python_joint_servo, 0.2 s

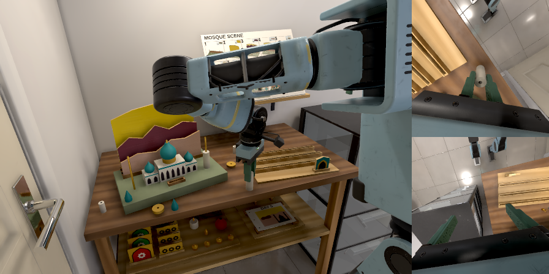R joints 100 38 -82 125 -86 97 -93, 341 -132 279, 0 0 -100, 0 100 0, 110. L joints 88 70 -114 127 -117 65 -76, 292 323 53, 0 1 -100, -65 76 0, 23. Torso joints 504. Base. Camera -337 633 513, 88 -23 -41, -28 -96 -5
right.servo_j([1.751, 0.667, -1.427, 2.185, -1.496, 1.688, -1.619])
right.gripper.move(0.110)
left.servo_j([1.530, 1.223, -1.986, 2.216, -2.049, 1.139, -1.320])
left.gripper.move(0.023)
torso.move(0.504)
base.move(0.000, 0.000, 0.000)

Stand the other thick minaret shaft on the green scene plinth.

left.servo_j([1.543, 1.240, -1.979, 2.222, -2.032, 1.149, -1.335])
left.gripper.move(0.001)
